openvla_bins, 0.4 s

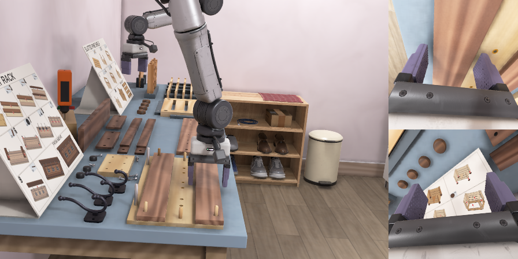R -235 -234 1954, -6 97 25, -50 19 -85, 94. L 34 125 1246, -6 96 26, -100 -6 -1, 74. Base. Camera 462, 6 -97 -25

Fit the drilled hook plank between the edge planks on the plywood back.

128 128 128 128 128 128 255 128 75 137 128 128 128 202 128 128 128
